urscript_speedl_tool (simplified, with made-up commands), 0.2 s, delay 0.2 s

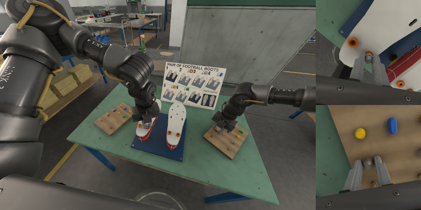R 363 564 347, 0 100 0, 65 0 -76, 25. L -51 423 288, 0 100 0, 96 0 28, 15. Base. Camera 594, 0 71 71, 100 0 0

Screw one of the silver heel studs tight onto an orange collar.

right: speedl(in_tool([0.000, 0.000, 0.000, 0.00, 0.00, 0.00]), a=5)
right: rq_move(197)
left: speedl(in_tool([0.001, 0.000, 0.002, 0.00, 0.02, 2.19]), a=5)
left: rq_move(255)
set_base([0.000, 0.000, 0.00])
